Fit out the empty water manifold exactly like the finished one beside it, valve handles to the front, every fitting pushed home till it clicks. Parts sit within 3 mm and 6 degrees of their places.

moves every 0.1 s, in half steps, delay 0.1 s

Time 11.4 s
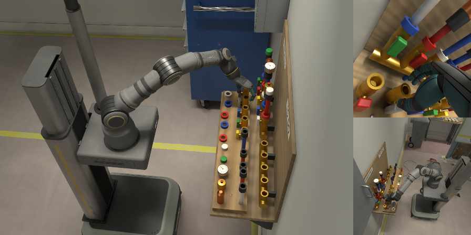C549 R551811548505600496581493442039t513513605i520565605m505565605e473737513

R500512500t500505500i500494500m500495500
R500506498t500505500i500494500m500495500
Ri500494500m500495500
Rt500504500i500494500m500495500
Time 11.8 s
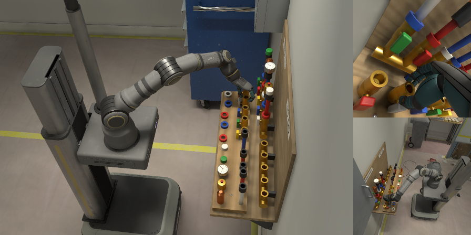C549 R551814549505600496581493442026t513519605i520558606m505559605e473737514

Rt500505500i500494500m500495500
Rt500501500i500499500m500495500
Rm500495500
Rt500505499i500496499m500499500
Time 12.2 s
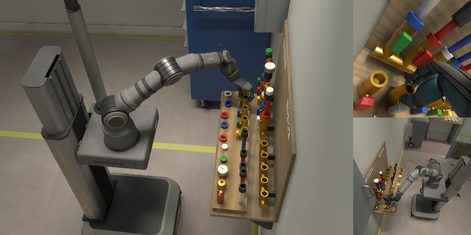C549 R552814549505600496581493442021t513520605i520555606m505554606e473737514

R500496498t501511497i499493498m500498498
R500480498t501513497i499492498m500497498e501496492
R500460498i499493498
R499432494
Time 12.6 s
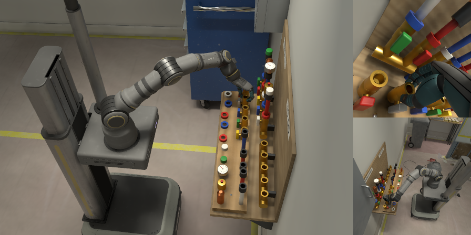C549 R552812549505600496581494442019t512522605i520554606m505554605e473737513

R496412485m500496498
R490400467t502513497i499492498m500495498
R487396440t502514497i498491498
R487406414t502515496m500494498
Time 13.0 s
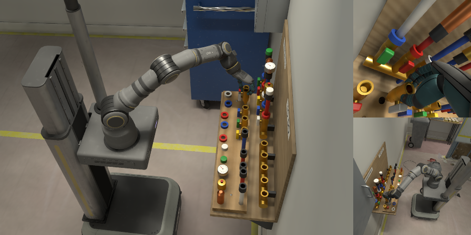C549 R551797545506600496581493442019t512522605i521554606m505553605e468728508

R489420396i498491497
R493438382
R495450376t503515496e451458443
R496460372e454466448
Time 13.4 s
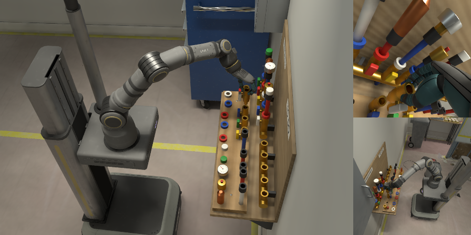C549 R549784527506600497581493442018t512522605i520554606m506553605e459718498

R498468369
R501476367
R502480367
R504484368
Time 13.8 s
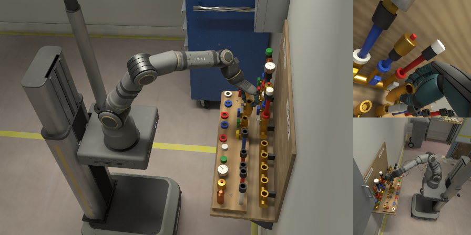C549 R549779504505600496581493442018t513522605i520554606m506553605e451714491

R505488366
R507492366
R507496366
R507498366e498510455
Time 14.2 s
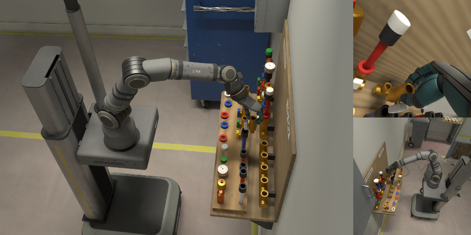C549 R550777481505600496581494442018t513522605i520554606m506553605e449713485

R507500366e502514450
R509500366
R508504368
R508508368
